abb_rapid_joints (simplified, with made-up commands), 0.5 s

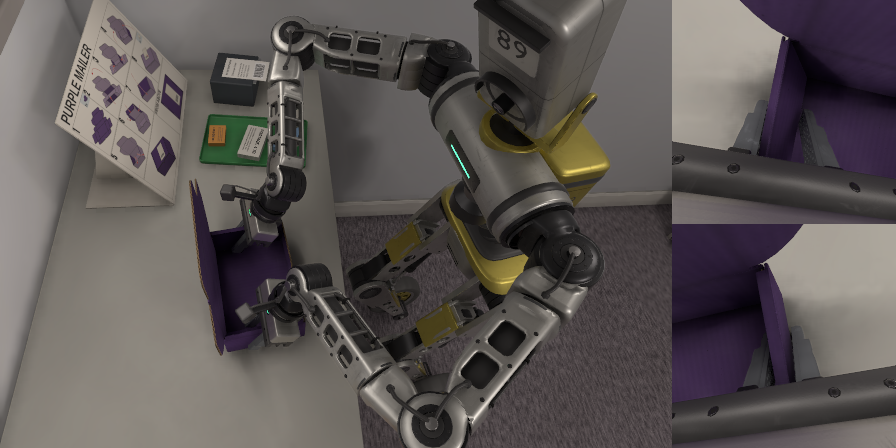R joints 89 32 -113 108 47 -66 93, 494 -108 20, 53 -1 -85, -2 -100 0, 17. L joints 78 34 -97 106 47 -72 80, 496 103 26, 49 -2 -87, -3 -100 0, 35. Torso joints 367. Base. Camera 495 419 892, -21 -50 -84, -96 27 8
T_ROB_R: MoveAbsJ [88.5,31.8,-112.7,108.0,46.8,-65.8,93.2], v10, fine, tool0;
T_ROB_R: g_MoveTo 17.4;
T_ROB_L: MoveAbsJ [77.7,34.1,-97.2,106.4,46.7,-72.3,79.8], v10, fine, tool0;
T_ROB_L: g_MoveTo 34.9;
Set_torso [367.0];
Set_base [0.0,0.0,0.0];

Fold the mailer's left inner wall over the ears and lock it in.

T_ROB_R: MoveAbsJ [86.6,31.1,-114.0,106.7,42.8,-65.1,95.2], v20, fine, tool0;
T_ROB_L: MoveAbsJ [77.4,36.2,-97.2,106.7,46.3,-71.1,78.7], v30, fine, tool0;
T_ROB_L: g_MoveTo 22.7;
Set_torso [365.8];
Set_base [0.0,-0.1,0.0];
